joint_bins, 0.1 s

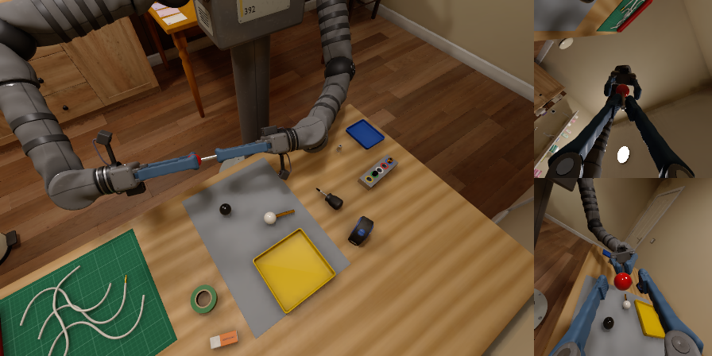R joints 16 89 -49 90 -25 91 165, 401 -392 993, 21 97 -9, 70 -9 71, 60. L joints 38 -3 -58 75 -75 52 -144, 417 -320 986, -21 -97 9, 67 -8 74, 7. Camera 783 -417 1475, -44 28 -86, 53 85 0

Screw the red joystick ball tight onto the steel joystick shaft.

127 129 128 121 125 138 123 124 128 128 128 128 128 128 128 0
